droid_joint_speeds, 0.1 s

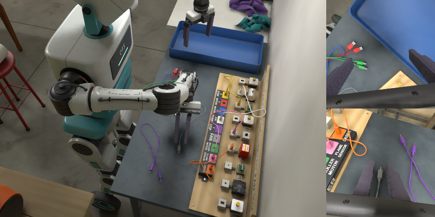R joints 93 -10 -123 82 92 -102 -8, 401 -97 68, 9 -70 -71, -99 -14 1, 28. L joints 96 86 -91 116 93 -95 -10, 360 420 177, 0 0 -100, 65 76 0, 128. Torso joints 401. Base. Camera 484 -726 1124, -15 58 -80, 97 26 1

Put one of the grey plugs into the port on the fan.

[-0.07, -0.05, -0.11, -0.07, -0.02, 0.12, 0.00, 0.78, -0.01, 0.00, 0.00, -0.01, 0.00, 0.01, -0.02, 0.00, 0.001, 0.000, 0.000, 0.00]
